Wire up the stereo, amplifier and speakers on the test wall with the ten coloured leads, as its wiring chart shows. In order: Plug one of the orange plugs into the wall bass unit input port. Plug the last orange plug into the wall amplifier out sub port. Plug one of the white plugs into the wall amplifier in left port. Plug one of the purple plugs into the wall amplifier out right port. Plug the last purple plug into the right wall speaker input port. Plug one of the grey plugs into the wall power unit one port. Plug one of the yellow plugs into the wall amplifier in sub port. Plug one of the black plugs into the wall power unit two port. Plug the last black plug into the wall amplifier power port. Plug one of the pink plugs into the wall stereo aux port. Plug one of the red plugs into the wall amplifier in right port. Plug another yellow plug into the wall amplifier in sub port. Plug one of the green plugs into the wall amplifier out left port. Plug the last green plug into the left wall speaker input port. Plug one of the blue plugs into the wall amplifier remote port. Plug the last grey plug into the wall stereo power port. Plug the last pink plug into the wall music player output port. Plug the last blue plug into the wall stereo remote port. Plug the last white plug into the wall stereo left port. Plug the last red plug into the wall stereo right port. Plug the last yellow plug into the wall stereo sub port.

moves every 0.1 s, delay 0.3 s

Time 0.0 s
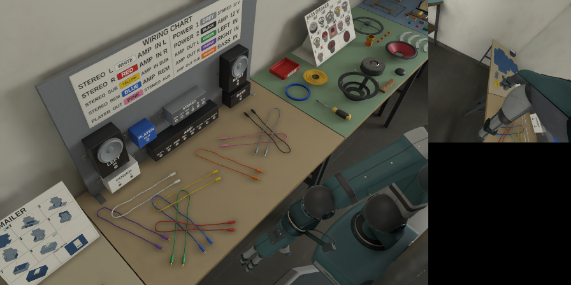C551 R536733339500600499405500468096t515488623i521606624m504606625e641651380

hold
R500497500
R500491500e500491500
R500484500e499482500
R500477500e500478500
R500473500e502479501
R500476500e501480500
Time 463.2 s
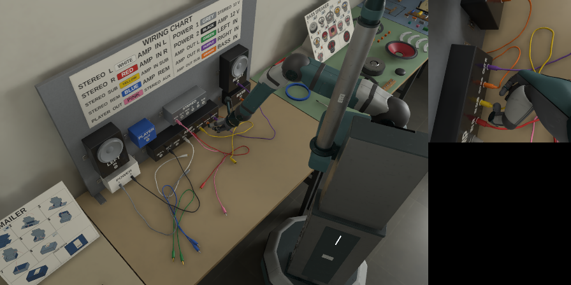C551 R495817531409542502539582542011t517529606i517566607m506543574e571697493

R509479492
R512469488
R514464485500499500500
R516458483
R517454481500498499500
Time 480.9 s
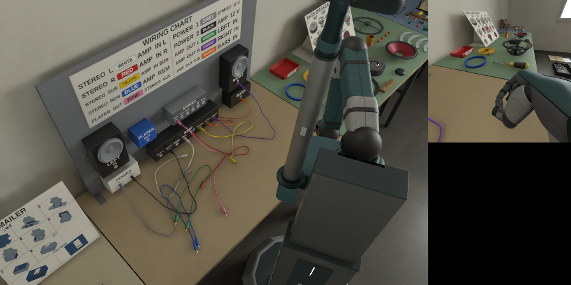C551 R611816529451576543574510567000t517539605i519551607m507544568e617686503

R517521509504504499500
R512518505503503499500
R504514501502501500500
R498509498
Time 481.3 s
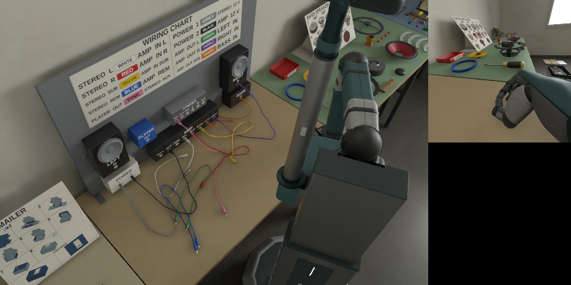C551 R620827535456572554579502562000t517539606i519551607m507544568e625704506

R498505498500499500500t500497500i500504500m500500502
Rt500490501i499513501
Rt500486501i498517501m500500502
R500500499500500500500t500488500i498514500m500500505
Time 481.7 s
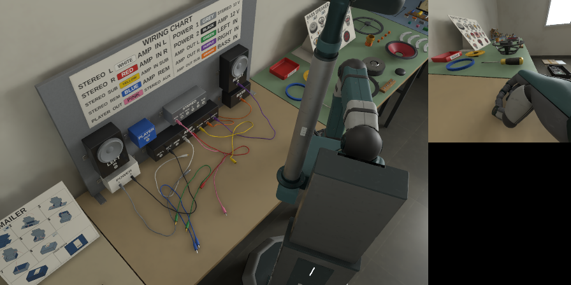C551 R621833535457570556579500561000t517539606i519551607m507544568e626712506

Rt500492500
R500500500t500497500
hold
hold
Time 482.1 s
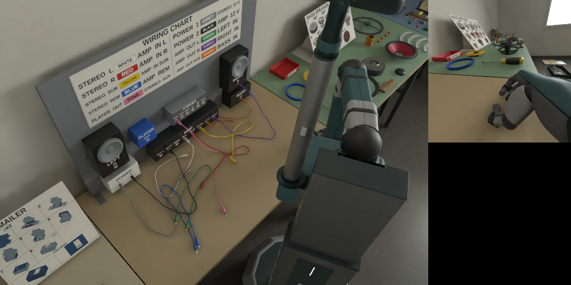C551 R621833535457571556579500561015t517526607i517568608m507544572e626712506

R500498500
R500495500
R500489500
R500483500
R500476500
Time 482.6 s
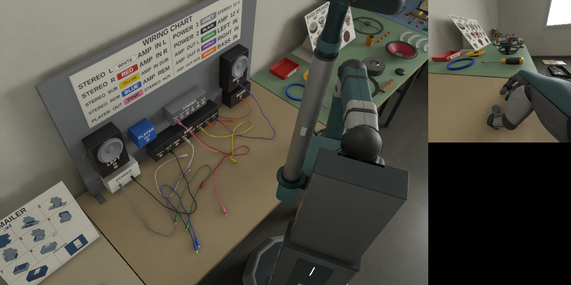C551 R621833535457571556579500561018t517524607i517570608m507544574e626712506

R500471500
R500480500
hold
hold
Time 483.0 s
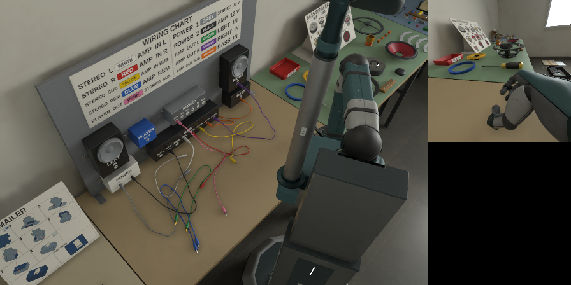C551 R622825535457571556579500561018t517524607i517570608m507544574e626704505

hold
R490498499500497500500t500505499i500495500
R479495498500495500500t500502499i500498499
R471494497500493500500t500504500i500496500
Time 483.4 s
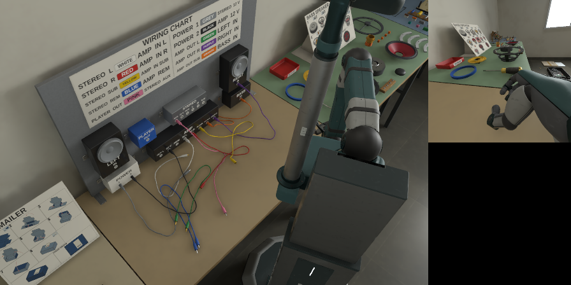C551 R622820535457571556579500561018t517524607i517570608m507544574e626699505

R465493496500491500500t500501500i500499500
R460491495500490500500t500502500i500498500
R456490495500489500500t500500499
R455491495500488500500t500501500i500499500
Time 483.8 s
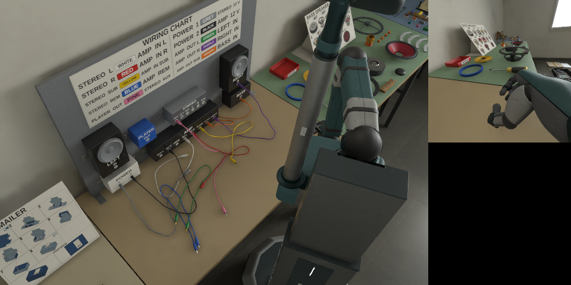C551 R614819534453571553575500566013t517527606i517567607m507544574e620698505

R457492496500489500500t500501500i500498500
R461492496500490501500t500499500i500500501
R465492496500491501500t500500501
R470494496500492500500
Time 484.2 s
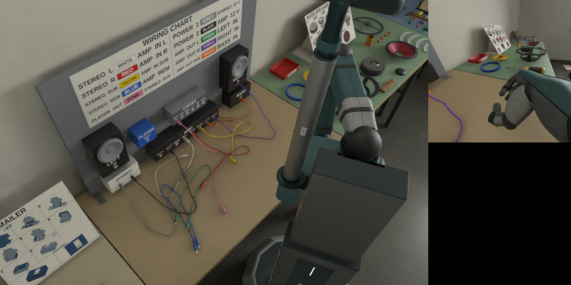C551 R596815532445571544563500578011t517529606i518565607m507544574e607694505

R475495497500494500500
R484497498500496501500
R494499499t500500499
hold
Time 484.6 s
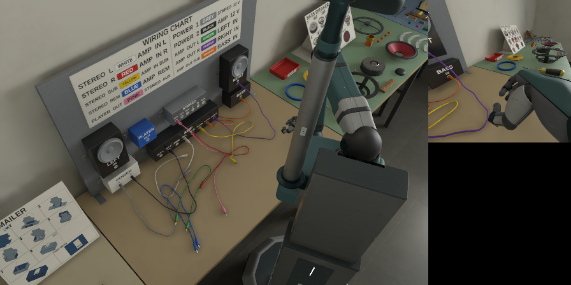C551 R581812530440571537552500586011t517529607i518565608m507544574e596690502

R500500500500500500500
hold
B500500492
B500500477
B500500461
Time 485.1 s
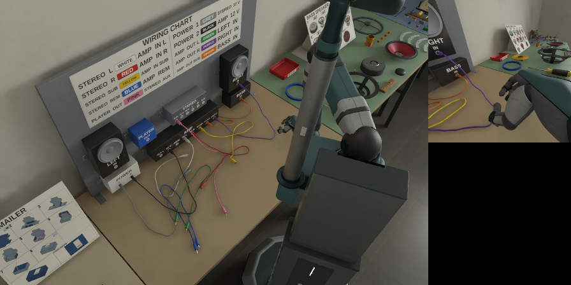C551 R577811530438571535549500587010t517529606i518565608m507544574e593690501

R502500501 B500500448
B500500439
B500500433
B500500431
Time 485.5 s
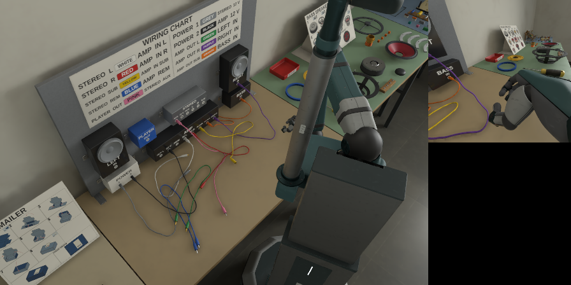C551 R584811531441571538554500584010t517529606i518565608m507544574e599690502

B500500434
B500500441
R500499499 B500500452
B500500466
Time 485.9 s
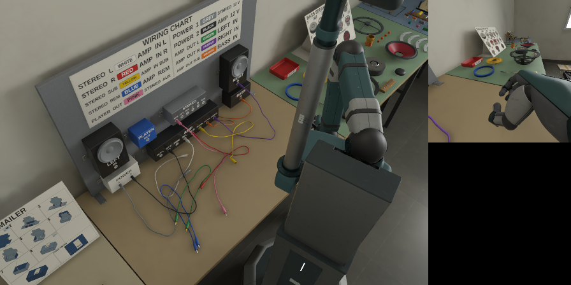C551 R610811534450571549570500571010t517529606i518565608m507544574e618690502

R500500500 B500500482
B497500495
R499500500 B486500501
B471500501
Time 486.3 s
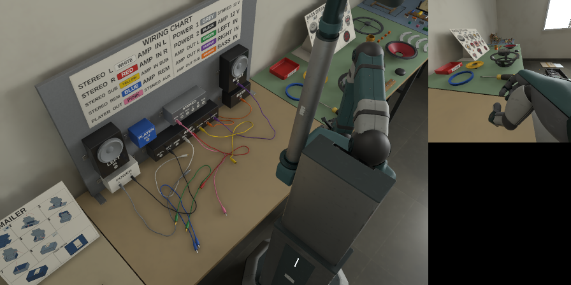C551 R628811532457571556580500560010t517529606i518565608m507544574e632689499

B458500500
B449500500
B444500499
B443500499
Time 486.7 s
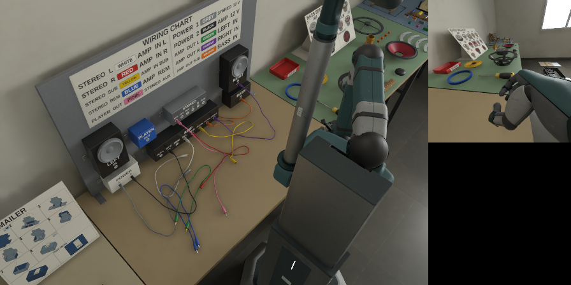C551 R625811528458571557580500559010t517529606i518565608m507544574e628689495

B447500499
B453500499
B465500499
B479500500
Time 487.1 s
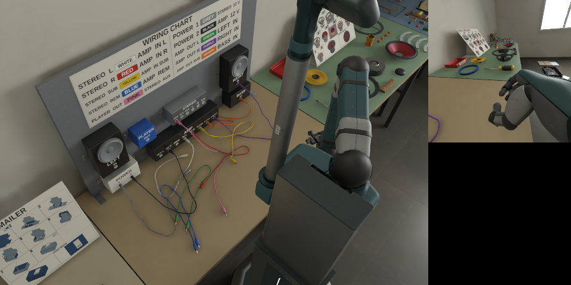C551 R608811510458571557581500559010t517529606i518565608m507544574e612689478

B493500503
B500500512
B501500527
R498500500 B500500543
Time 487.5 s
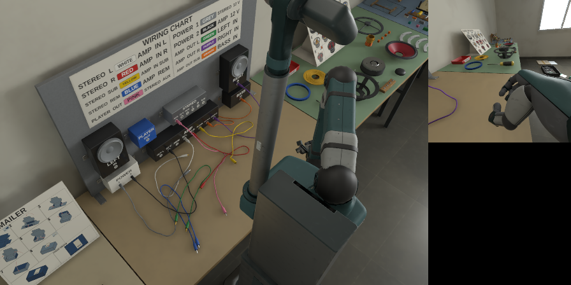C551 R597811499458571557581500559010t517529606i518565608m507544574e601689467

B500500555
B500500564
R500500500 B500500568
B500500568
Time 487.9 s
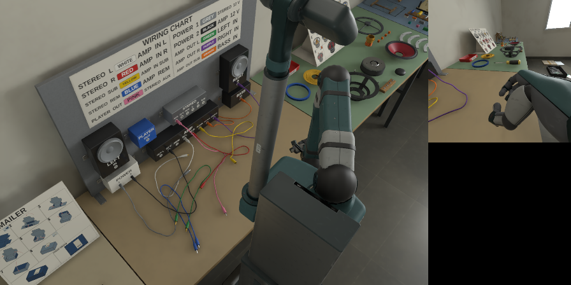C551 R588811501454571554576500565010t517529606i518565608m507544574e594689468

B500500565
B500500558
R501500500500500500500 B500500547
B500500533
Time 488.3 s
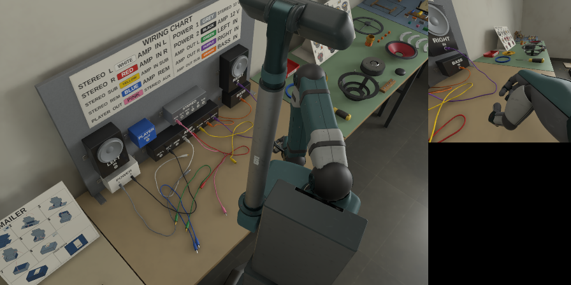C551 R562811500444571543561500579010t517529606i518565608m507544574e574690470

B500500517
R501500501
hold
hold
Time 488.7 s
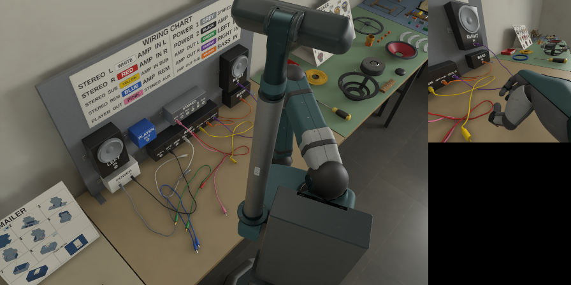C551 R544811497438571535549500587010t517529606i518565608m507544574e561690469

hold
R495500499500496496500
R490500497500492492500
R485500496501489490500
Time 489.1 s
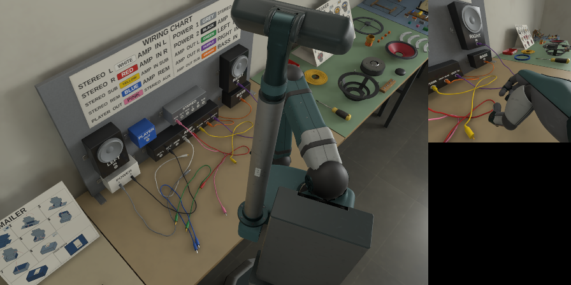C551 R543811497438571534548500588010t517529606i518565608m507544574e560689469

R482500495501486488500
R479500495501483485500
R476500493501481483500
R473500492502479483500
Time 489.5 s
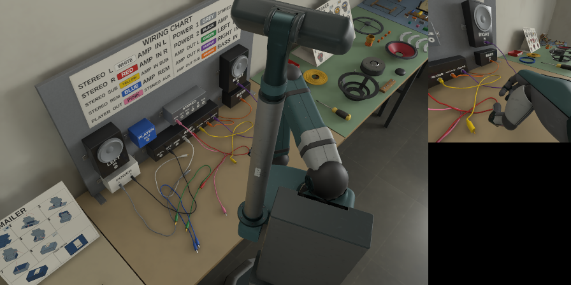C551 R540811496442577528539495592010t517529606i518565608m507544574e557688468

R472500492503479483500
R472501492503478483500
R472500492503478483500
R472501491503478484500
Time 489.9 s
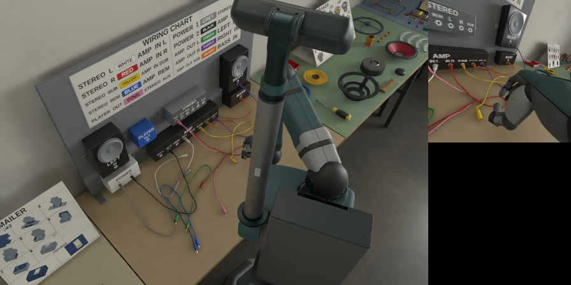C551 R530812493457589516509487599010t517529606i518565608m507544574e550683464

R472501491504477484500
R473501491505477484500
R473501490505477485500
R473501491505477486500
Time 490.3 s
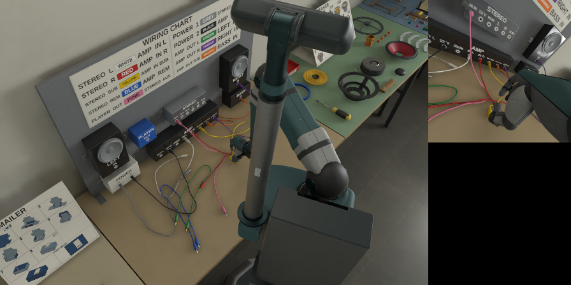C551 R519813489477597509472484595010t517529606i518565608m507544574e543679458

R473501490505477486500
R474501490505478487500
R476502491504480488500
R477505495504482490500
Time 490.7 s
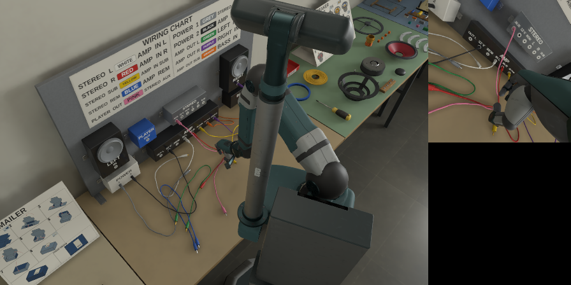C551 R509814486497599513438488578010t517529606i518565608m507544574e536677453

R477508499504485492500
R478513506502490495500
R480516512501495498500
R484516513
